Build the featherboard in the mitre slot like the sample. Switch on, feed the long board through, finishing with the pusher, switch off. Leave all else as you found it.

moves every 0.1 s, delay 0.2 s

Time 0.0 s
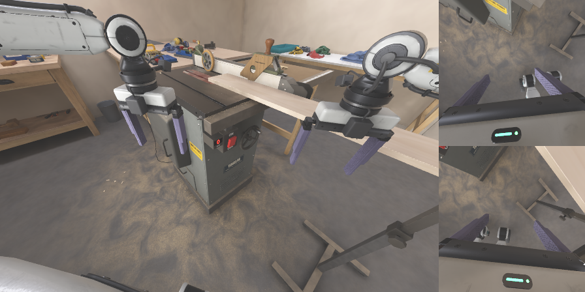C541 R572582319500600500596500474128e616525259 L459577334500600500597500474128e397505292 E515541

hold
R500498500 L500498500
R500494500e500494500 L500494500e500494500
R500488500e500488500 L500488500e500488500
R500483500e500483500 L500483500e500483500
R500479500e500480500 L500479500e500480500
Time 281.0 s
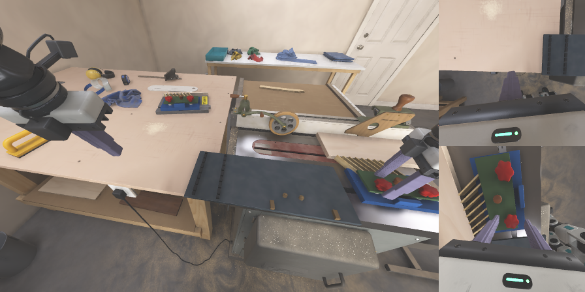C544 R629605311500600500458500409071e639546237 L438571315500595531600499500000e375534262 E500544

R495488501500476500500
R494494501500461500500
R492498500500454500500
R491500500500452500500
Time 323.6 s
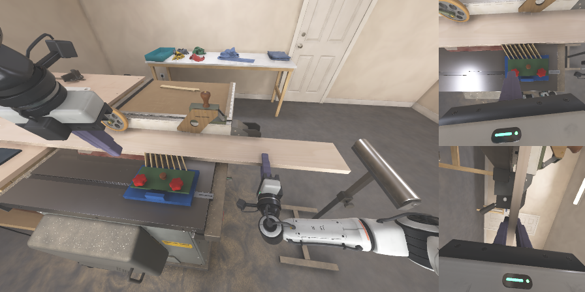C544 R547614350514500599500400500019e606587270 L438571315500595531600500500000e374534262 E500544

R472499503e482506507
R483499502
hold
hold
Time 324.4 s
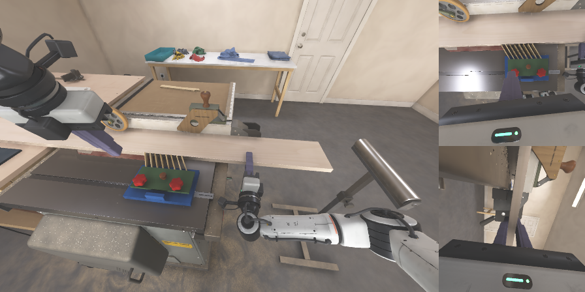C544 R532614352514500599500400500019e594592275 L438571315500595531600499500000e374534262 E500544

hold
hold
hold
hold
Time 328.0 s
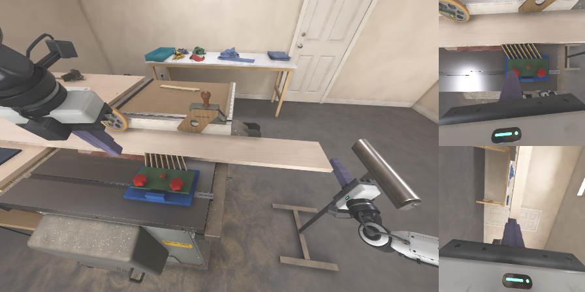C544 R616614346512500599500400500000e637557240 L438571315500595531600499500000e375534262 E500544

hold
hold
R495500501
R489501502
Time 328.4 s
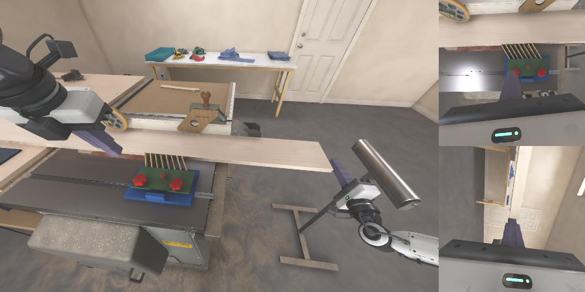C544 R616614346512500599500400500000e637557240 L438571315500595531600499500000e375534262 E500544

R484501502
R483501502499500501500
R476501503495498501500
R464501505490497501500
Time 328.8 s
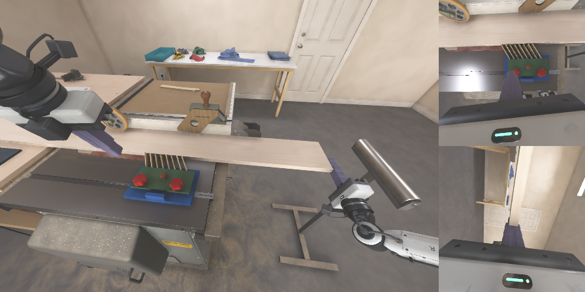C544 R612615347512500599500400500000e637559242 L438571315500595531600499500000e375534262 E500544

R458499507488497501500e499496509
R454498507487497502500
R454497507486495501500
R454497507485493500500
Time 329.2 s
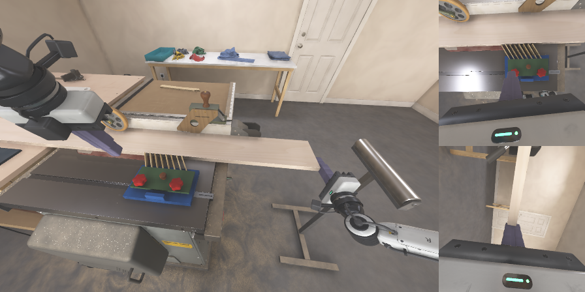C544 R598615349509515598501401515000e636558243 L438571315500595531600500500000e374534262 E500544

R455499507484491499500
R452500507484489499500
R454499506483489499500
R453498505483489499500e492490526
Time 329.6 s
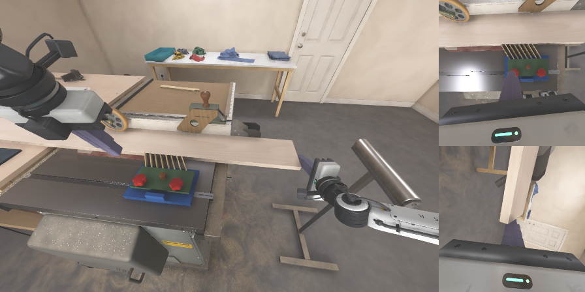C544 R581615351502537593498407537000e635557249 L438571315500595531600500500000e374534262 E500544

R454498505484489499500e489488530
R454499505484488499500
R455499505483489499500
R455497504483489499500
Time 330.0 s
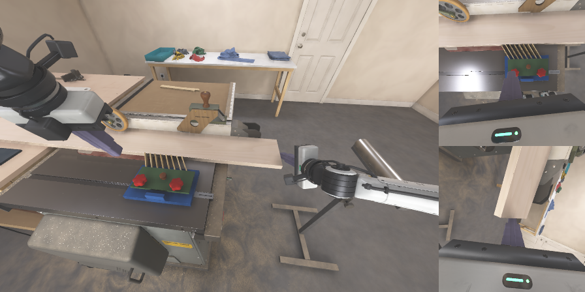C544 R565615354492559581489419558000e631553259 L438571315500595531600500500000e374534262 E500544

R457497504484489499500
R457497504485489499500
R455497504489490499500
R452497505495491500500
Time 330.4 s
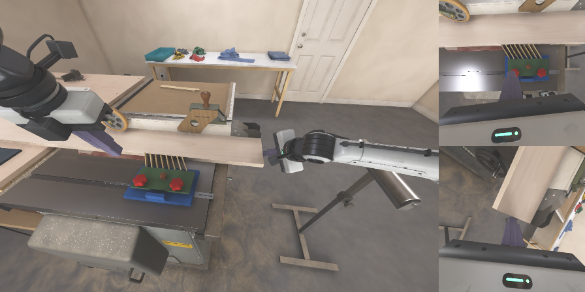C544 R548615356484577561477437574000e623548274 L438571315500595531600500501000e374534262 E500544

R450497506500492501500e473497524
R449497506501492502500
R449497506501492502500
R449497506501492502500
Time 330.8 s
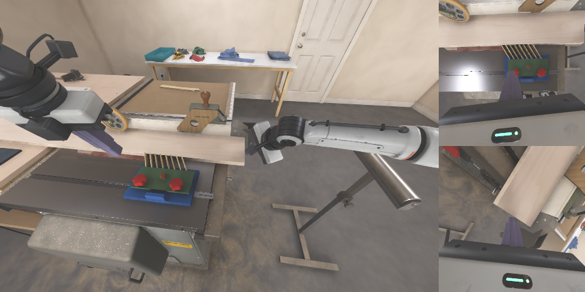C544 R529615358479582553468443576000e610545286 L438571315500595531600500501000e374534262 E500544

R449497505501492502500
R449497505501492502500
R449497505500492502500
R450497505500492502500
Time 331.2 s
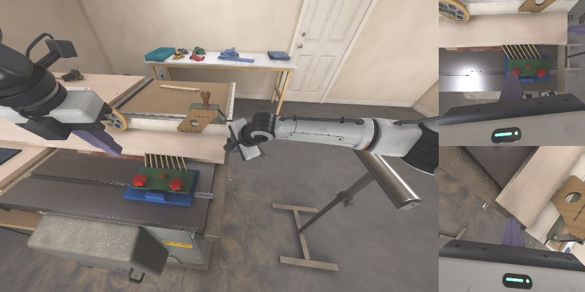C544 R510614360473582550460443572000e597546295 L438571315500595531600500501000e374534262 E500544

R450497505501492502500e464499511
R449497505501492502500
R449497505501492502500
R449497504501492502500
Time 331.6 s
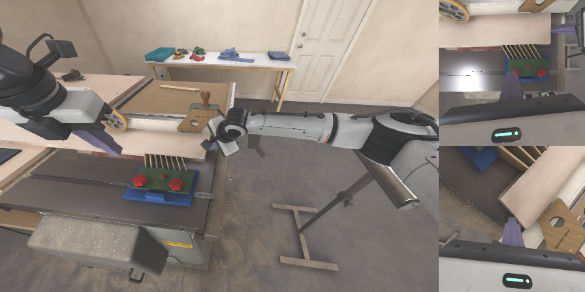C544 R490615363469583547453444568000e581547300 L438571315500595531600500500000e374534262 E500544

R452497504501493502500
R453497503501493502500
R460497502501494502500
R468497501501495502500
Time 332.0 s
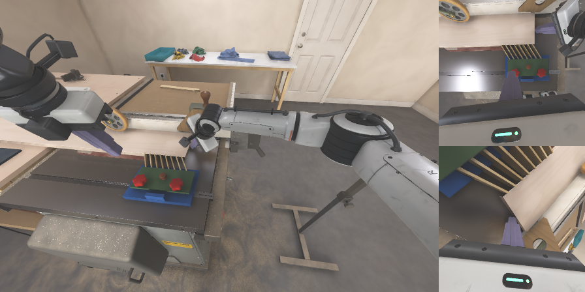C544 R474615365465582544448443564000e564548302 L438571315500595531600500501000e374534262 E500544

R479497500
R488497498500498502500
hold
hold
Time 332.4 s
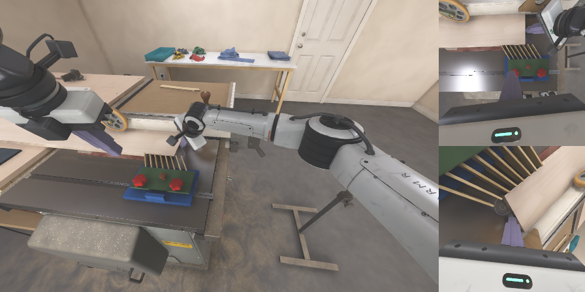C544 R462615367462582543444443560000e553550302 L438571315500595531600500500000e374534262 E500544

hold
R505491496 L499500499500500500540
R518486494e529489503 L499500500500500500540
R532486495 L500500500500500500540
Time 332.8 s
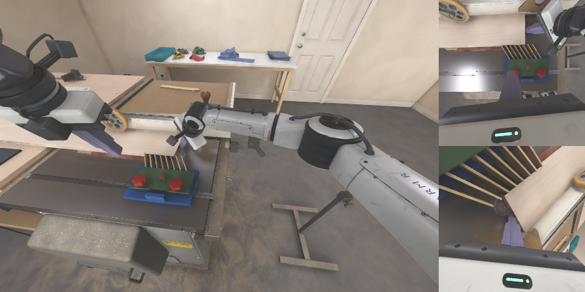C544 R462614366462582542444443560000e553550302 L438571315500595531600499500000e374534262 E500544

R536489491 L501500500500500500540
R543493484 L501500500500500500540
R550496477 L500500500500500500540
R555497473 L500500500500500500534
